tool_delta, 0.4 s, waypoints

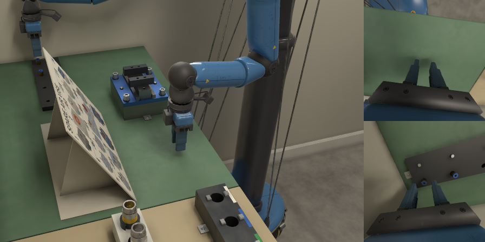R -505 778 1527, 0 100 0, 28 0 -96, 38. L 24 815 1045, 0 100 0, 29 0 -96, 29. Base. Camera 1711, 2 58 82, 100 -4 0

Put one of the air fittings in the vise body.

R496499541500500500500 L500500500 B500500500
